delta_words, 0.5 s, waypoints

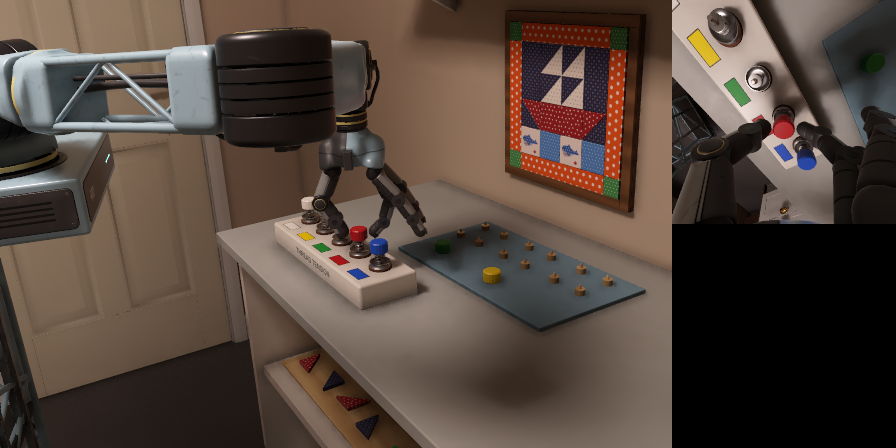R 3 440 1175, 0 100 0, 99 0 -13, 34, tips 0 -30 176, 30 106 170, 0 28 178, -30 109 169. Base. Camera 541, -3 35 94, 100 8 0

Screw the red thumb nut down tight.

R left 1 up 1 ccw 47 open 1t500500500i500518487m500500499r500515489 B500500500
